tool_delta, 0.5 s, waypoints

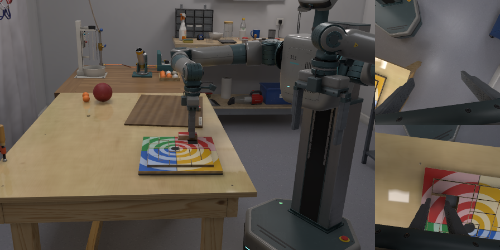R 30 563 1526, 0 100 1, 5 1 -100, 38. L 364 361 1005, 0 100 0, 58 0 -81, 128. Base. Camera 620, 1 33 94, 100 -2 0

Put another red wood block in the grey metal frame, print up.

R500500514500500500488 L500500500
